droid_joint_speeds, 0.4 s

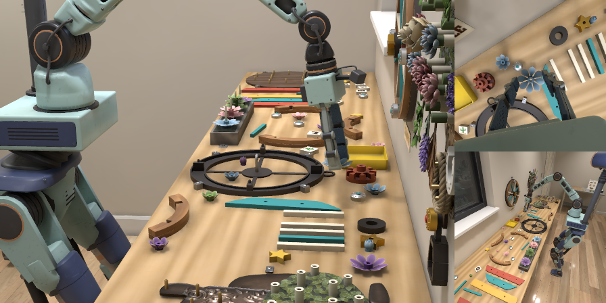R joints 9 45 8 84 -12 40 18, 654 -54 910, 19 -5 -98, -23 -97 0, 61. Torso joints 373. Base. Camera 650 -1540 1368, -15 95 -29, 99 15 -3

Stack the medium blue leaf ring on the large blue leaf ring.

[-0.42, -0.35, -0.08, 0.55, -0.03, -0.18, 0.46, 0.57, 0.000, 0.000, 0.000, 0.000]
